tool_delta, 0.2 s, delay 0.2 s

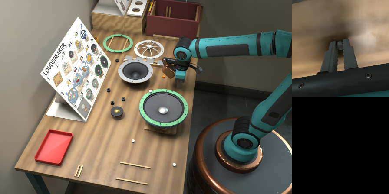R 194 1014 1027, 0 100 0, -19 0 -98, 12. Base. Camera 1848, 2 73 68, 100 -3 0

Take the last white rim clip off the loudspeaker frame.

R500501500499499500516 B500500500
